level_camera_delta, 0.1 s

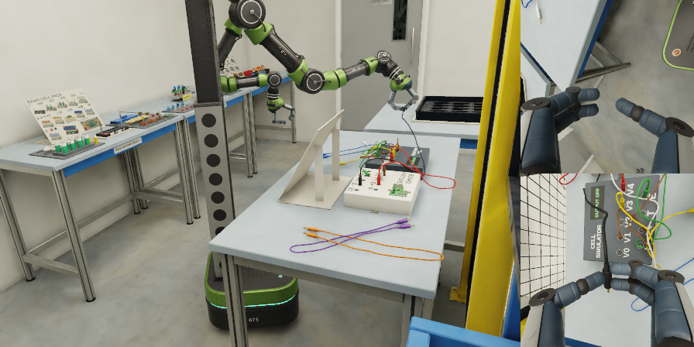R 586 429 1743, 3 93 -38, -93 16 32, 5, tips 0 -11 128, 12 12 131, -12 11 130. L 110 539 2113, 54 84 1, -84 54 -3, 20, tips 0 19 130, 12 -18 131, -12 -18 131. Base. Camera 1505, -3 36 93, 100 7 0

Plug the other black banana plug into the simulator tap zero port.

R494514493469482490495t500507496i500493497m500495497 L500500500500500500499t500501500i500500500m500500500 B500500500
